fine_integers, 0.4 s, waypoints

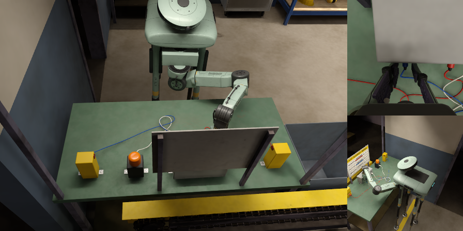R 680 179 73, 11 0 -99, 9 -100 1, 32. Base. Camera 1387 -95 1187, -64 5 -77, 1 100 5
68012,17929,7340,31336,1447,1686,3198,0,0,0

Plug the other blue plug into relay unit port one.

62651,17491,13555,30804,1430,6645,3198,6,0,0
